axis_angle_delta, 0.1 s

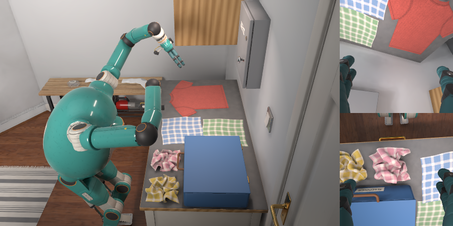R 371 -23 229, 0 0 -100, 0 100 0, 126, tips 0 -75 146, 12 74 147, -12 74 147. L 464 381 401, 49 19 -85, -35 94 1, 126, tips 0 75 145, 12 -74 147, -12 -74 147. Base. Camera 553 -1212 1187, -7 80 -59, 100 6 -4

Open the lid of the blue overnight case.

right position: 0.6 -0.9 -0.7; rotation: -0.05 -0.44 0.90 7.2; gripper: 11.3; thumb: 0.0 1.2 0.0; index: 0.0 -1.2 0.0; middle: 0.0 -1.2 0.0
left position: 0.0 0.0 0.0
